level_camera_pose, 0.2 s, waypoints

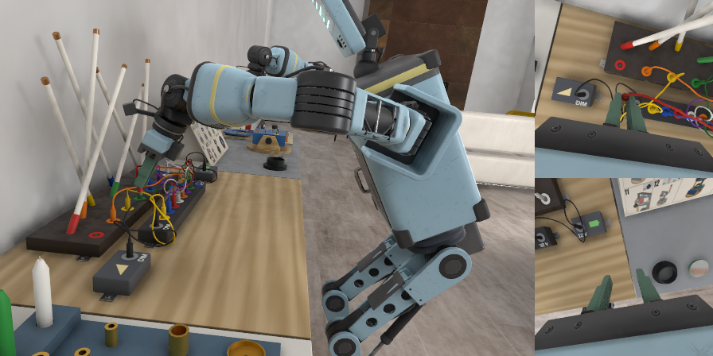R -52 173 1516, -10 99 0, 6 0 100, 43. L -249 261 818, -41 91 2, 6 1 100, 11. Base. Camera 421, 2 27 96, 100 -9 0
R487543629490599500506500600043 L438565454459591502506501600011 B500500500

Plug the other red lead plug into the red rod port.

L425569452445584503506501600000
